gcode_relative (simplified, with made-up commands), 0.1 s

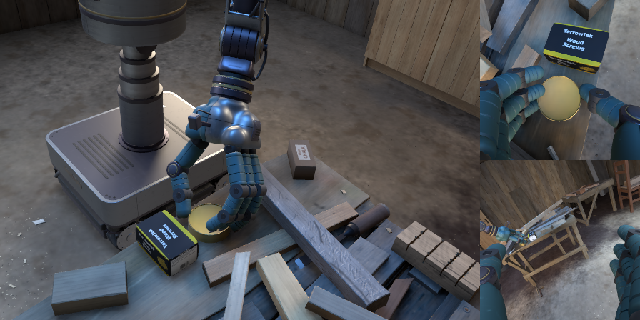R 612 -9 241, 26 96 -7, 87 -27 -41, 202, tips 0 -119 232, 37 116 235, 0 116 235, -37 116 235. L 362 828 52, 50 32 -80, 31 -93 -18, 64, tips 0 51 231, 37 -41 233, 0 -41 233, -37 -55 235. Camera 777 1306 699, -56 -54 -62, -73 68 8

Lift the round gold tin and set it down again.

T1 G91 G1 X0.0 Y0.1 Z0.0
T2 G91 G1 X0.8 Y-0.2 Z0.4 A0.0 B0.0 C0.0 S48.7
T2 M100 (thumb) 0.0 5.0 0.9
T2 M100 (ring) 0.0 -6.6 1.2
